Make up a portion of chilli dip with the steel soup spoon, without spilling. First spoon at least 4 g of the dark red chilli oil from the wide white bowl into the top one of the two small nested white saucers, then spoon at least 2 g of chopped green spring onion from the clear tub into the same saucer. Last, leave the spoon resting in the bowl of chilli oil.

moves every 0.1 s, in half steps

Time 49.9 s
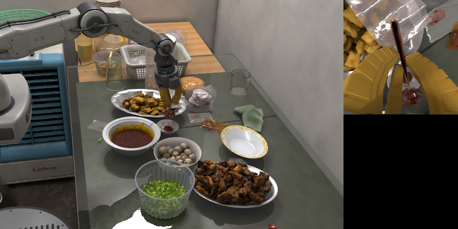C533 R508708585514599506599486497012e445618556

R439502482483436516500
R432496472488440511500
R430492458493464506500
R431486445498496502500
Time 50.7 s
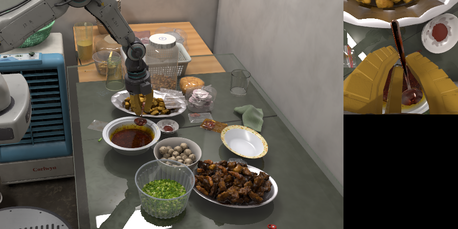C533 R483704564513599505599487495012e437593547

R495488440520578479500
R511486448524580478500
R526486458526576478500
R534490466528568478500
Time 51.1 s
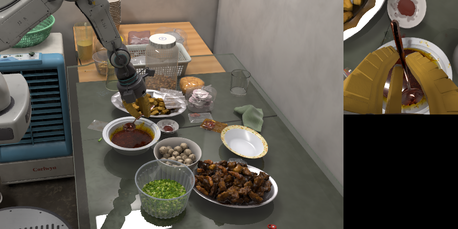C533 R486701554534594509576479438012e435586540

R534498476524556480500
R532502485519540486500
R523502493514524491500
R511500496507512494500
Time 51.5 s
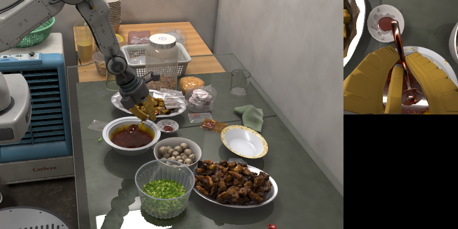C533 R492702552546588511554482418012e436588538

hold
hold
hold
hold
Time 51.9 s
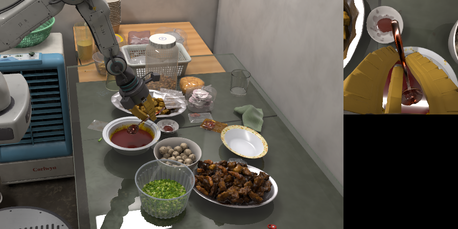C533 R492702551546588511554482418012e437588538

hold
hold
hold
hold
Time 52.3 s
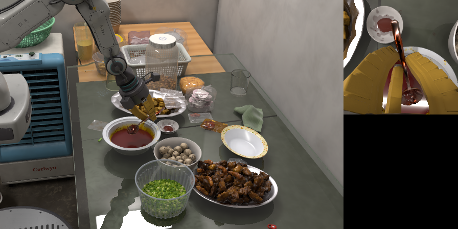C533 R492702551546588511554482418012e437588538

hold
hold
hold
hold
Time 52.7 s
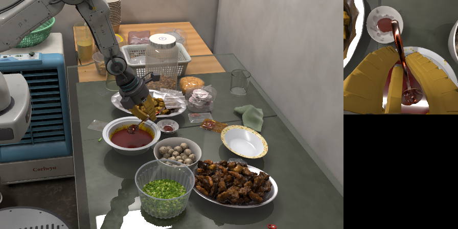C533 R492702551546588511554482418012e437588538

hold
hold
hold
hold
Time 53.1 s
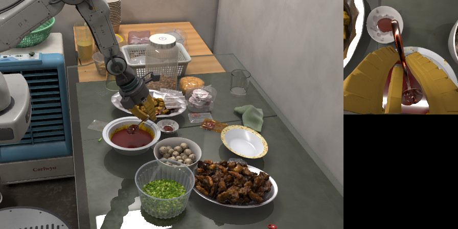C533 R492702551546588511554482418012e437588538

hold
hold
hold
hold
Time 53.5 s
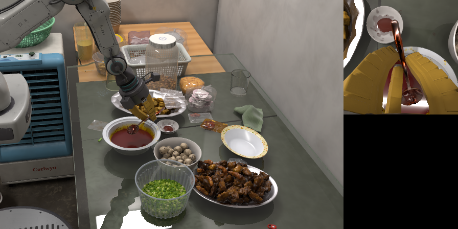C533 R492702551546588511554482418012e437588538

hold
hold
hold
hold
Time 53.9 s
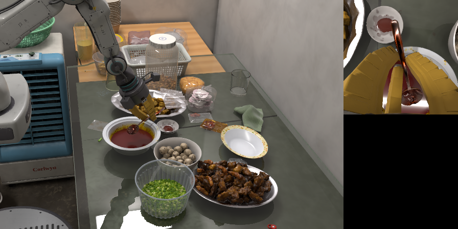C533 R492702551546588511554482418012e437588538

hold
hold
hold
hold
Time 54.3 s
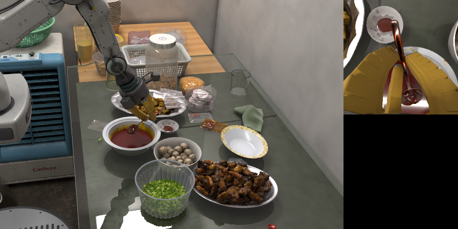C533 R492702551546588511554482418012e437588538

hold
hold
hold
hold
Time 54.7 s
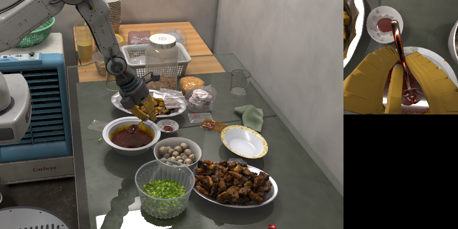C533 R492702551546588511554482418012e437588538

hold
hold
hold
hold
